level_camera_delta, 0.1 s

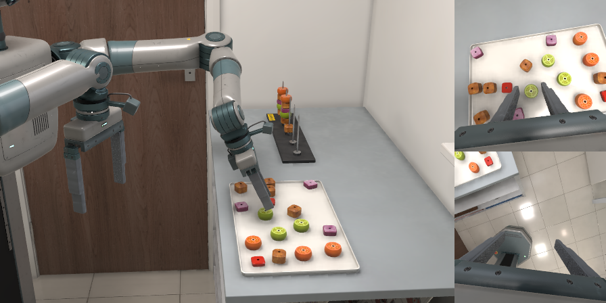R -260 569 1067, 0 100 0, -41 0 -91, 128. L 106 763 1388, 41 91 3, 6 0 -100, 56. Base. Camera 1644, 0 41 91, 100 0 0

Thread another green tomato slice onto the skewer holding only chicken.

R500500500 L499528501500500500497 B500500500
